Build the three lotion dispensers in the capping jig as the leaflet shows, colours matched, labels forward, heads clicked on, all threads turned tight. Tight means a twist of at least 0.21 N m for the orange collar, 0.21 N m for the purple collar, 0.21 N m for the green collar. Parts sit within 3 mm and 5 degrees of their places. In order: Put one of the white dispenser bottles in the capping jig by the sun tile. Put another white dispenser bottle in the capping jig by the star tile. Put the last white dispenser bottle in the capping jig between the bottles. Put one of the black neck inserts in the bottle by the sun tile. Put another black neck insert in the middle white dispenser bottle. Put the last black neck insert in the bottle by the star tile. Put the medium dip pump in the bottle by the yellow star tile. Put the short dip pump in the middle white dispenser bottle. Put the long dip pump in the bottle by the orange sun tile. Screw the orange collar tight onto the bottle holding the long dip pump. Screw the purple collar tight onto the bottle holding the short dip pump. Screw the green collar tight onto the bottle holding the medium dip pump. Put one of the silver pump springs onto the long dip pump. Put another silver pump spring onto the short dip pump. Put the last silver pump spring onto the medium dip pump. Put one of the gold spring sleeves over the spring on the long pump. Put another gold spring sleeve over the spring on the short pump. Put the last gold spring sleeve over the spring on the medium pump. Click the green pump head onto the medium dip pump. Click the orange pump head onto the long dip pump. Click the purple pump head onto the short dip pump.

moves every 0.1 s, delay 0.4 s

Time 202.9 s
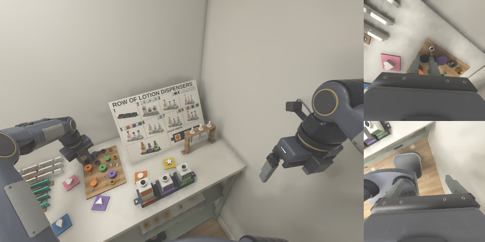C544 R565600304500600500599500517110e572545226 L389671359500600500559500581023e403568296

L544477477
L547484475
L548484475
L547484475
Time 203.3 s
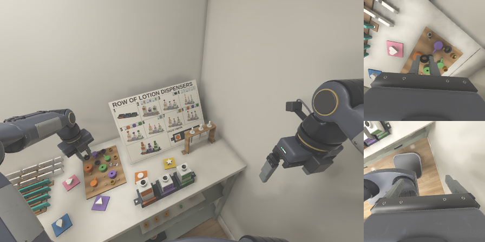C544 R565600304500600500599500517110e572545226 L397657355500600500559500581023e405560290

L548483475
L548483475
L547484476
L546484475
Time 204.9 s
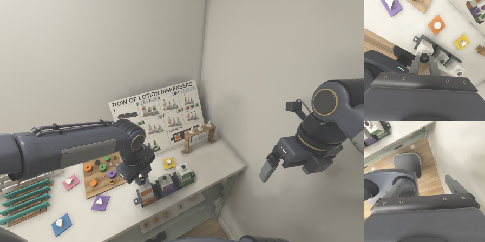C544 R565600304500600500599500517110e571545226 L465640321500600500559500581023e426539268

hold
L499500500
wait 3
L499502499
L499504499
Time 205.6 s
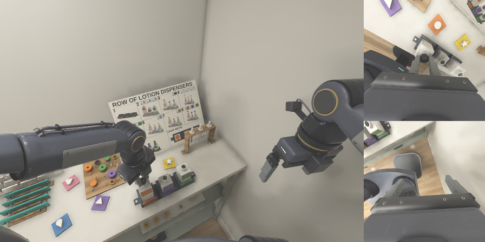C544 R565600304500600500599500517110e572545226 L465641321500600500559500581023e426539268

L499504499
L500503499
hold
hold
L500503499
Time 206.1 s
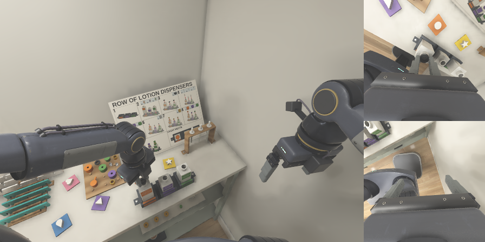C544 R565600304500600500599500517110e572545226 L465642321500600500559500581023e426539269

L500506499
L500509499
L500512499
L499513499
L499513499
hold
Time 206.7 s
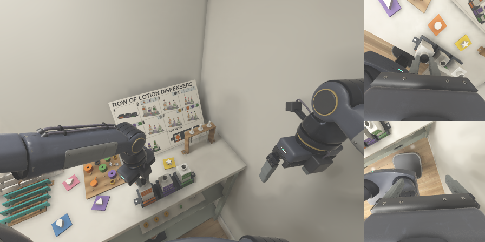C544 R565600304500600500599500517110e572545226 L465643321500600500559500581023e426540270

hold
L499511499
hold
hold
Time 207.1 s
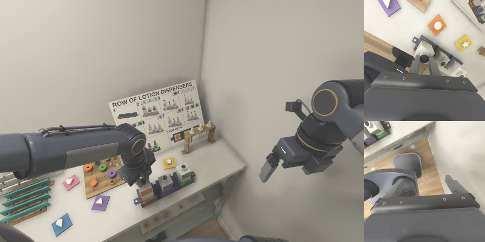C544 R565600304500600500599500517110e571545227 L465644321500600501559500581024e426540271

L499506499
L499501499
L499498499
L499496499
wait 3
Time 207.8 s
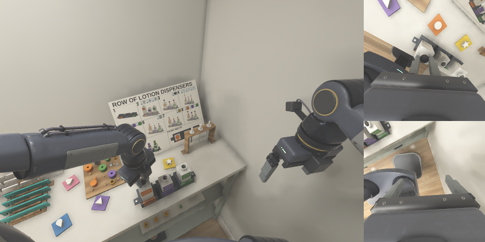C544 R565600304500600500599500517110e571545226 L465644321500600500559500581024e426540270

hold
hold
L500499498
hold
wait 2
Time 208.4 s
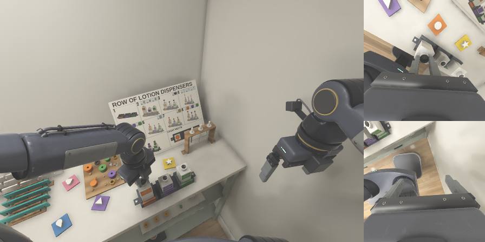C544 R565600304500600500599500517110e572545226 L465643321500600500559500581024e426540269

L500502499
L500504499500500500511
hold
L499501499
hold
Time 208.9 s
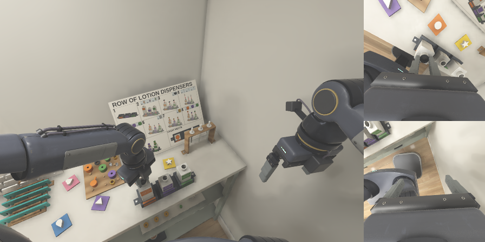C544 R565600304500600500599500517110e572545226 L465643321500600500559500581024e426539269

hold
hold
hold
hold
L500499499
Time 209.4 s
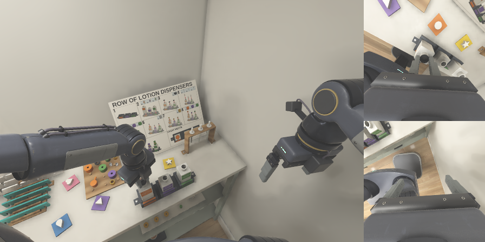C544 R565600304500600500599500517110e572545226 L465644321500600500559500581024e426540270

L498490500
L495480502500502500500
L482483510500509500500
L468494518500515500500
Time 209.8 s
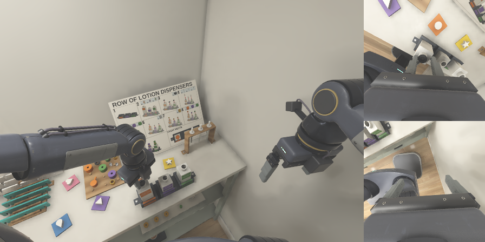C544 R565600304500600500599500517110e572545226 L465644321500600500559500581035e426540270

L460508523500518500500
L459516524500519500500e485509515
L458520524500520500500
L458521524500520500500
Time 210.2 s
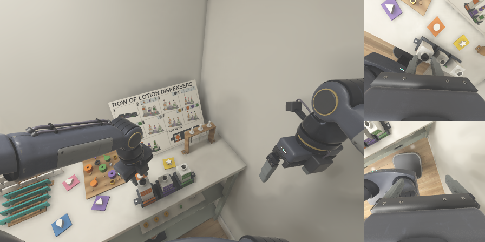C544 R565600304500600500599500517110e571545226 L463639322500600500561500579035e425539267

L459521523501520500500
L459521523501520500500
L459520523501520501500
L459520524500520501500
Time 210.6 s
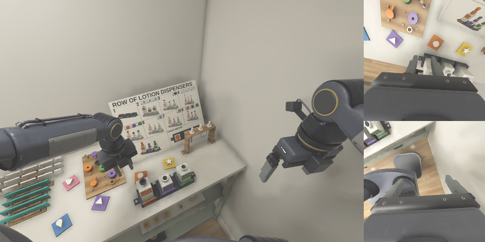C544 R565600304500600500599500517110e572545226 L445644332500600500581500558035e419543272

L458520524500520500500
L460520523501519500500
L460520523501519500500
L462519522501518501500
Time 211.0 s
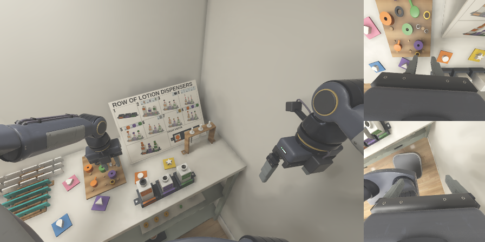C544 R565600304500600500599500517110e572545226 L428652342500600500594500533035e413549280

L469515517500515501500
L479510511500510500500
L489504505501505500500
L497501501
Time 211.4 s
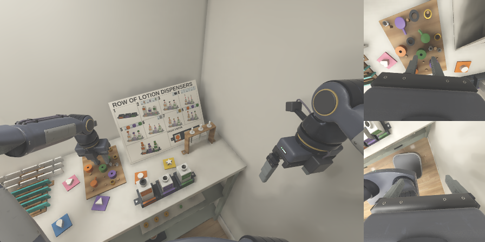C544 R565600304500600500599500517110e572545226 L411661352501600500600499506035e405558288

hold
hold
hold
hold
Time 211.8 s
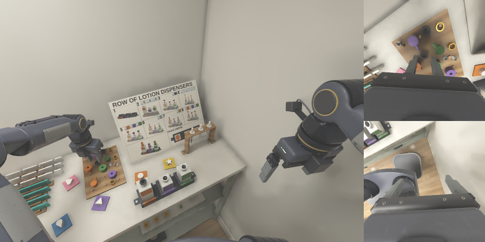C544 R565600304500600500599500517110e572545226 L402666358500600500600500490035e401565292

hold
L501499500
hold
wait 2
L500504499
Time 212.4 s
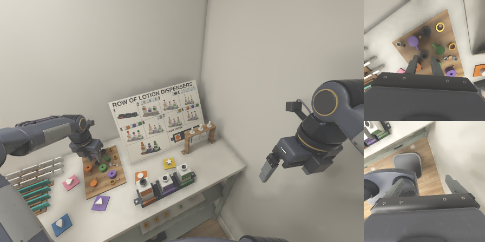C544 R565600304500600500599500517110e572545226 L402666358500600500600500490035e401565292

L500510499
L500513499
L500511499
L500506499500501500500
hold
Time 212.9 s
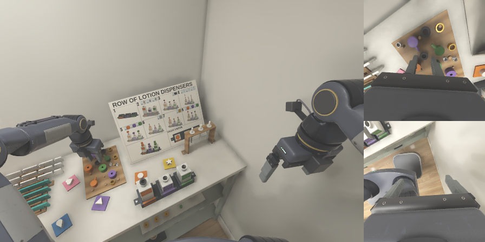C544 R565600304500600500599500517110e572545226 L402667358500600500600500490035e401565292

L500499499500500500500
L500499499500500500478
hold
hold
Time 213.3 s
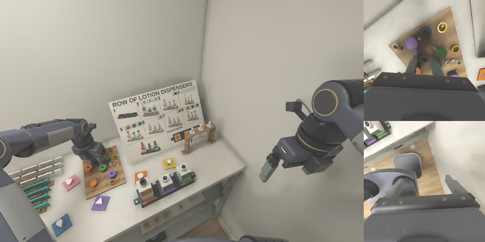C544 R565600304500600500599500517110e572545226 L402671358500600500599500489035e401567294

hold
hold
hold
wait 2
L502487499
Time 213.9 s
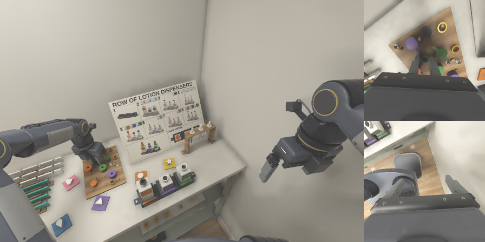C544 R565600304500600500599500517110e572545226 L402671358500600500599500489024e401568294

L506474497
L518465493
L531466488
L543473485e514479486
L548482483e514483490
L552487482e516485492
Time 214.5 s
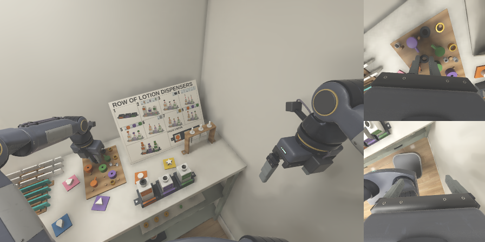C544 R565600304500600500599500517110e572545226 L402668358500600500599500489023e402565292

L552488482e517486493
L553488481e517487494
L551487481e517488495
L551488481e517490497
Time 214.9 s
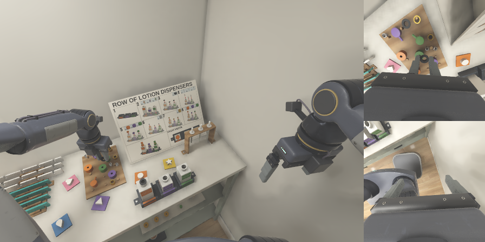C544 R565600304500600500599500517110e572545226 L418656353500600500599500489023e407556286

L552488482
L551488482
L551488482
L551488481
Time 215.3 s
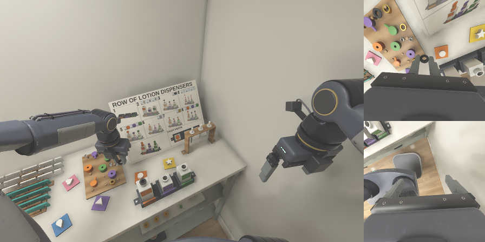C544 R565600304500600500599500517110e572545226 L439651345500600500599500489023e414550284

L550490482
L547499483
L542509485
L527518490
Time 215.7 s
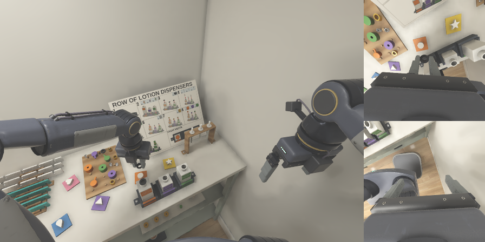C544 R565600304500600500599500517110e572545226 L458646339500600500599500489023e422547283

L511521495
L501515499
hold
hold
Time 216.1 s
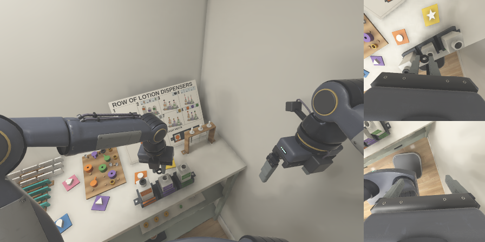C544 R565600304500600500599500517110e571545226 L478644332500600500599500489023e431546286

hold
hold
hold
L499499499
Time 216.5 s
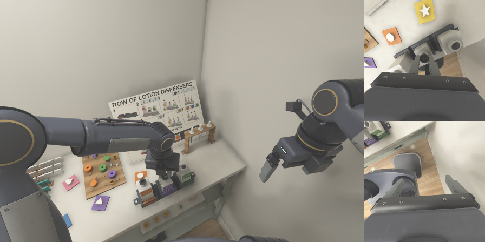C544 R565600304500600500599500517110e571545226 L483651330500600500599500489023e434548289

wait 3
L499501499
L499503498
L499504498
L499503499
hold
hold
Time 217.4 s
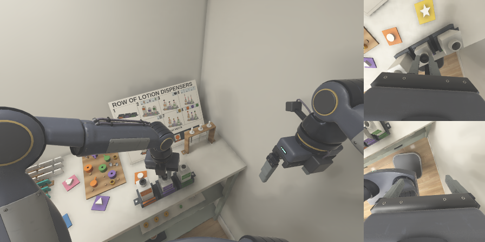C544 R565600304500600500599500517110e571545226 L483651330500600500599500489023e434548289

L500503499
L500506499
L500509499
L499512499
L499512499
L499512499
